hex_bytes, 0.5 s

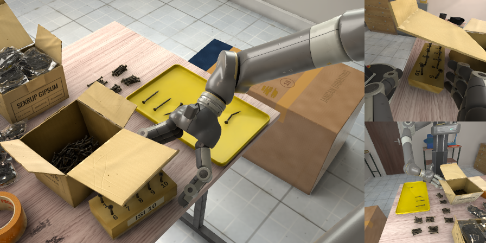R -20 695 510, -55 48 -68, -80 -7 60, 108, tips 0 -68 176, 30 62 178, 0 63 178, -30 63 178. Camera 1487, 3 72 70, 100 -4 0

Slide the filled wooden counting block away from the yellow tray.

7A87154BC80375B7F64AB800800800800800800800800800800800800
